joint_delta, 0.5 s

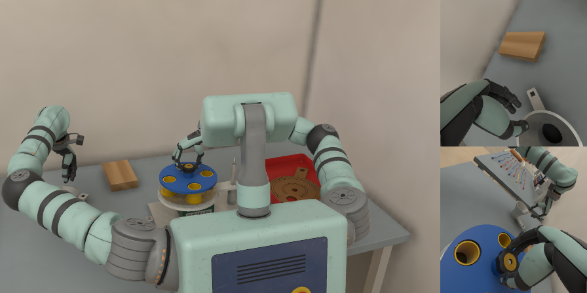R joints 103 46 -61 94 122 -78 16, 527 26 166, 0 0 -100, 23 97 0, 33, tips 7 16 104, 21 61 105, 6 63 105. L joints 91 69 -60 66 122 -101 31, 633 367 106, -36 11 -93, -89 27 37, 22, tips 13 -23 104, 20 -57 105, 5 -56 105. Torso joints 143. Base. Camera -572 301 812, 84 -28 -45, -29 -95 5

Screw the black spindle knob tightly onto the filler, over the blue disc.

R586532396600318527939485t514530491i497486496m499484494 L500500500500500500500499t500500500i500500500m500500500 B500500500
